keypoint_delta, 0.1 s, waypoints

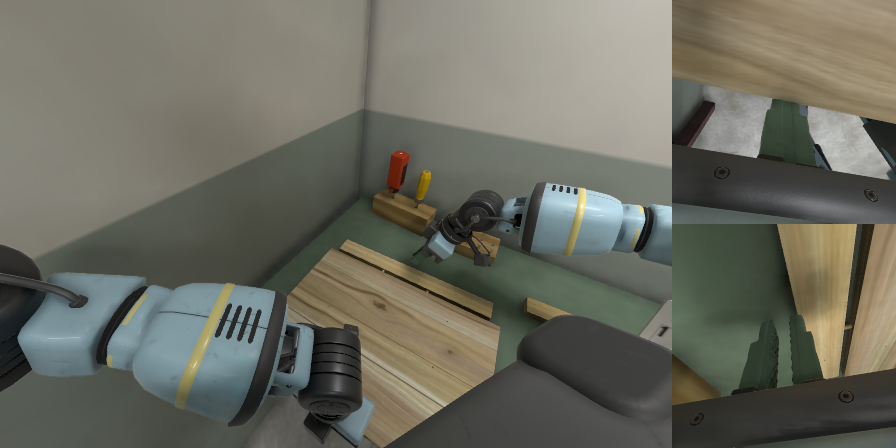R 214 486 439, -38 90 20, -54 -4 -84, 12. L -7 515 105, -1 100 -1, 84 0 -54, 0. Base. Head -25 40. Camera 530, 0 64 76, 100 0 0

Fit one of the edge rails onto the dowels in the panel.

R501499501499500500500501500 L500500502500500500500500500 B500500500 E504501
